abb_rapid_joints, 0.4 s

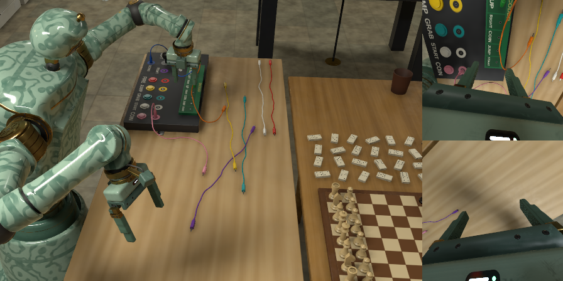R joints 134 82 -87 115 -137 128 -173, 489 -443 993, 32 -13 -94, -38 -92 -1, 110. L joints 127 61 -94 114 144 -127 0, 496 309 921, 2 11 -99, 99 -15 0, 57. Torso joints 155. Base. Camera 692 -1248 1840, -5 80 -60, 100 7 1
T_ROB_R: MoveAbsJ [133.8,82.3,-86.6,114.7,-137.3,128.4,-172.9], vmax, fine, tool0;
T_ROB_R: g_MoveTo 110.0;
T_ROB_L: MoveAbsJ [127.1,60.6,-94.5,114.0,143.9,-127.1,-0.3], vmax, fine, tool0;
T_ROB_L: g_MoveTo 57.3;
Set_torso [154.7];
Set_base [0.0,0.0,0.0];

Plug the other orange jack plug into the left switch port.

T_ROB_R: MoveAbsJ [133.8,82.2,-86.6,114.6,-137.2,128.4,-172.9], vmax, fine, tool0;
T_ROB_L: MoveAbsJ [126.1,40.4,-106.2,93.2,132.2,-140.0,6.4], vmax, fine, tool0;
